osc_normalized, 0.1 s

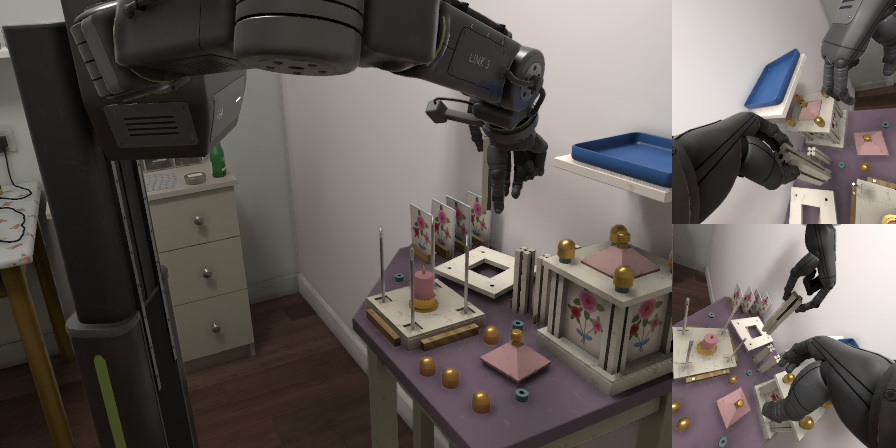R 516 -122 280, 0 0 -100, 43 90 0, 49, tips 12 8 104, 20 70 105, 5 70 105, -8 33 55, -18 32 50. L 525 29 312, 1 1 -100, -96 27 0, 18, tips 13 -24 104, 20 -55 105, 5 -54 105, -8 -35 47, -18 -35 43. Base. Camera 352 -877 555, -8 92 -37, 100 6 -6

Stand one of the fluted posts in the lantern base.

[0.000, 0.000, 0.000, 0.000, 0.000, 0.000, -0.21, 0.000, 0.000, 0.000, 0.000, 0.000, 0.000, 0.000, 0.000, 0.000, 0.000, 0.000, 0.000, 0.000, 0.000, 0.000, -0.070, -0.036, 0.010, -0.002, 0.002, -0.115, 0.91, 0.000, 0.000, 0.000, 0.000, 0.000, 0.000, 0.000, 0.000, 0.000, 0.000, 0.000, 0.000, 0.000, 0.000, 0.000, 0.000, 0.000, 0.000]
